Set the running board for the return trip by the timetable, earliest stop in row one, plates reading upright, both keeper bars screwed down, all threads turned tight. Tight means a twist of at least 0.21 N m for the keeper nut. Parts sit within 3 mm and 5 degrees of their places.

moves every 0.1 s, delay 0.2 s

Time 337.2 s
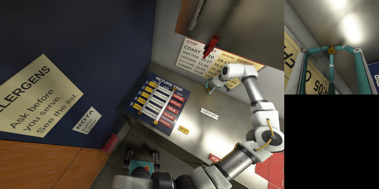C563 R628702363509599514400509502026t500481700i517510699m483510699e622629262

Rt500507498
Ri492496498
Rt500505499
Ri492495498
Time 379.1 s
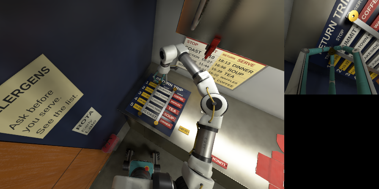C563 R533694376500600500444500417019t500486698i514506699m486511699e576622297

R498499499500508499500i459498483m528463480
R499498499500508499500
R499498500500509500500
R499499500500509500500i459500483
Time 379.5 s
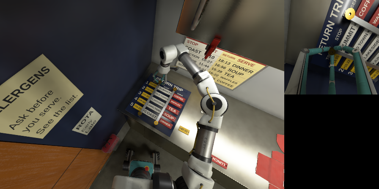C563 R533694376500600500436500423019t500485698i514506699m485511699e575622297

hold
hold
Rm528462479
hold
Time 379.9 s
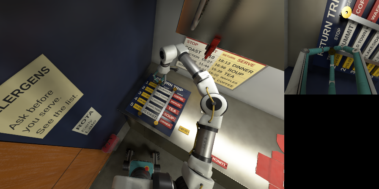C563 R533694376500600500431499427019t500486698i514506699m485511699e575622297

hold
Rt500513496i480496493m518484492
Rt500499500i500499500m501500500
R498499499501502500500i500501500m499500500
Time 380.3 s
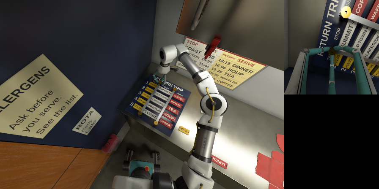C563 R533694376500600500431499427020t500486698i514507699m485511699e575622297

R499497499t500498500i500502500m498500500
R499488498t500498500i500502500m498500500
R498478494500500500500t500498500i500502500m498500500
R494473477500498500500t500491501i506506500m493502500
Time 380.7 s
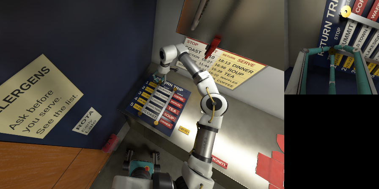C563 R533693376500600500430500428025t500483699i518507699m483513700e576621296

R490474456500497500500t500486501i511509500m488505500
R487480436500496500500t500482500i514510500m485507500
R485486424500496500500t500482500i515509500m485508500e538478470
R483491418499496500500t500483500i515508500m485508500e535481470
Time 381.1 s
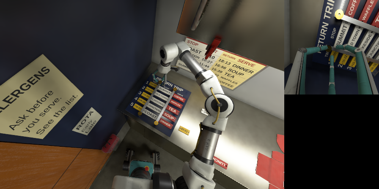C563 R531686367500600501432500427048t500470700i526515699m473516700e583614290

R482493416499496500500t500484500i515508500m485508500e531482470
R482494416499496500500t500484500i515508500m485508500e527485472
R482493416499495500500t500484500i514508500m486508500e524487473
R483488417498494500500i509506500e520488475
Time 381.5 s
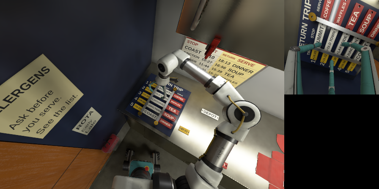C563 R526683341500600501435501424093t500447700i546526700m453527700e594607279

R484483419498493500500e517487475
R486474424499492500500e514485475
R488468431499491500500e511485476
R490470445499492500500e508488481
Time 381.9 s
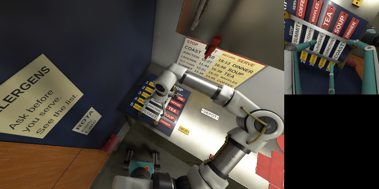C563 R521678313500600501441501420119t500434700i557533700m442533700e600601270

R493476460498494500500e506492486
R496485477499496500500
R497492489499498500500
hold
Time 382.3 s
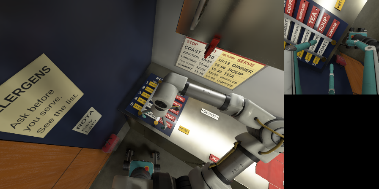C563 R518670296500600501448500415120t500434700i557533700m442533700e602597265

hold
hold
hold
hold
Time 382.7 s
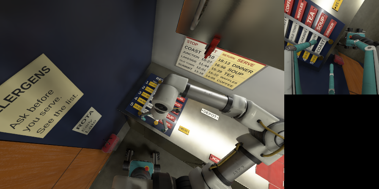C563 R518668294500600500449500414120t500434700i557533700m442533700e602597265

hold
hold
hold
hold
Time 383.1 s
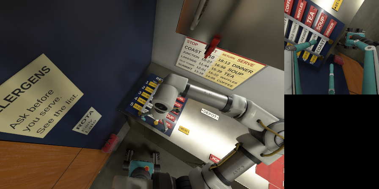C563 R518668294500600500449500414120t500434700i557533700m442533700e602597265

hold
hold
R499499499
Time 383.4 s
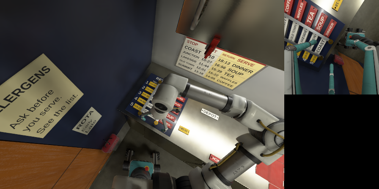C563 R518668294500600500449500414120t500434700i557533700m442533700e602597265

done
